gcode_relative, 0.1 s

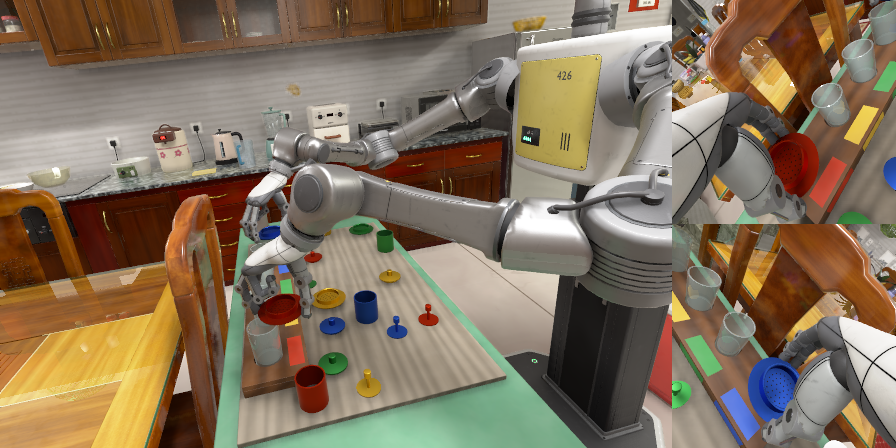R 763 -183 140, 1 2 -100, 90 44 2, 75, tips 11 5 134, 25 96 136, 7 96 135, -11 47 60. L 756 175 141, 1 -1 -100, -88 47 -1, 75, tips 11 -5 134, 25 -97 136, 7 -97 135, -11 -46 60. Base. Camera 732 712 485, -14 -92 -37, -97 20 -11

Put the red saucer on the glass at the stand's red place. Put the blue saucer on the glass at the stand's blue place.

T1 G91 G1 X9.8 Y0.9 Z-2.4 A0.0 B0.0 C0.0 S60.3
T2 G91 G1 X11.5 Y-3.9 Z-1.3 A0.0 B0.0 C0.0 S60.5
